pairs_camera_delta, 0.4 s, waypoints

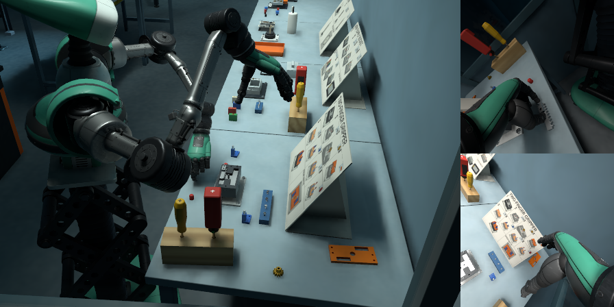R 78 -140 1047, 0 83 55, 96 -15 24, 96, tips 15 -12 123, 21 106 124, 4 106 125, -13 107 122, -28 104 102. L -119 68 1449, 0 84 55, 12 -54 83, 12, tips 15 -28 125, 15 -67 126, 7 -43 74, -10 -40 66, -22 -39 59. Base. Camera 883, 0 -83 -55

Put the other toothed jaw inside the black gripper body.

R: position x=+0 y=+0 z=+0 | L: position x=+0 y=+2 z=+0 rotation rx=-0.1 ry=+0.0 rz=+0.1 grip=-12 thumb thumb_x=+0 thumb_y=-8 thumb_z=+0 index index_x=+1 index_y=+4 index_z=-1 middle middle_x=-1 middle_y=+0 middle_z=+0 ring ring_x=+0 ring_y=+0 ring_z=+0 little little_x=+0 little_y=+0 little_z=+0 | base forward=+0 left=+0 turn_left=+0.0
